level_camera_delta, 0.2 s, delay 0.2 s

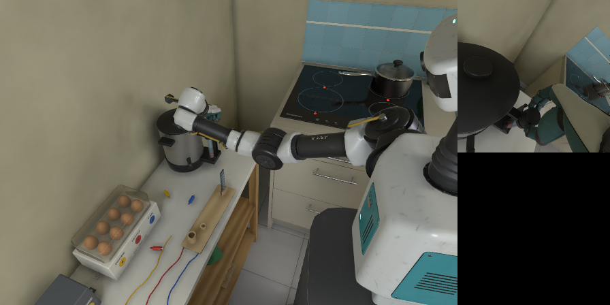R -127 728 913, -1 100 -1, 38 1 93, 29, tips 15 25 124, 24 69 125, 6 70 125, -10 42 56, -22 42 51. Base. Camera 945, -4 69 72, 100 6 0

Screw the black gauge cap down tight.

R501500499501495499512t500494500i500508500m500507500r500498503l500499503 B500500500
